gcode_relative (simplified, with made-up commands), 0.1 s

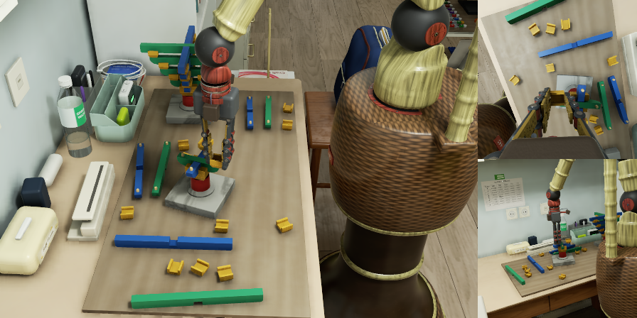R 506 152 189, 0 1 -100, 95 -30 0, 29. Camera 493 1158 955, -3 -79 -61, -100 4 0

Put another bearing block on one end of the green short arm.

G91 G1 X14.2 Y-12.6 Z5.4 A0.4 B0.3 C-0.8 S1.4
